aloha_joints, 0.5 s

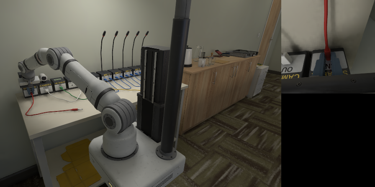R joints 73 57 53 -10 45 23, 269 -783 844, 0 -44 -90, 100 -1 1, 12. Torso joints 385. Base. Camera 380 503 1301, -60 -70 -38, -77 64 3
[1.276, 1.001, 0.930, -0.175, 0.782, 0.402, 0.10, 0.385, 0.000, 0.000, 0.000]

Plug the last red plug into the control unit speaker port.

[1.274, 1.002, 0.934, -0.186, 0.786, 0.416, 0.22, 0.385, 0.000, 0.000, 0.000]
